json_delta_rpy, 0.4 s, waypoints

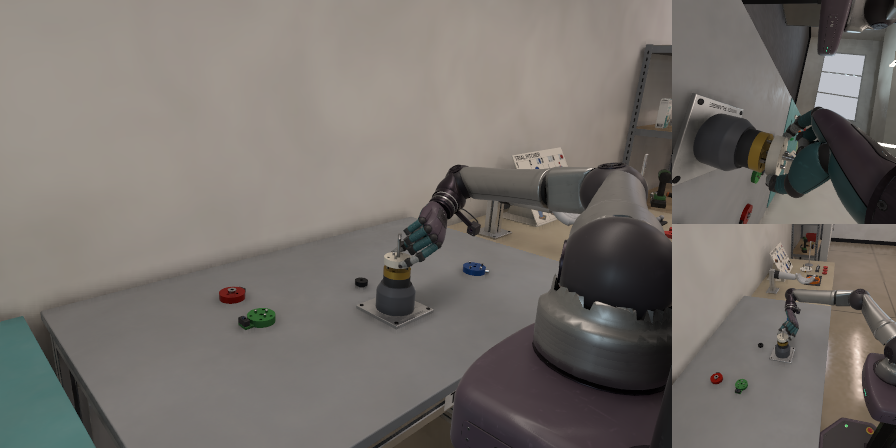R 526 -213 125, 48 64 -61, -80 60 0, 35, tips 15 12 124, 15 79 125, 6 45 63, -10 43 56, -22 42 51. Base. Camera -103 546 500, 71 -64 -30, -67 -75 3

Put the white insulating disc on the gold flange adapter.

{"arm": {"position": {"x": 0.6, "y": -0.2, "z": -3.6}, "grip": 0.21, "thumb": {"thumb_x": 1.1, "thumb_y": 18.7, "thumb_z": -2.2}, "index": {"index_x": 2.0, "index_y": -17.5, "index_z": -2.8}, "middle": {"middle_x": 0.0, "middle_y": 0.1, "middle_z": 0.0}, "ring": {"ring_x": -0.2, "ring_y": -0.1, "ring_z": -0.3}, "little": {"little_x": 0.4, "little_y": 0.0, "little_z": 0.0}}, "base": {"forward": 0.0, "left": -0.1, "turn_left": 0.0}}
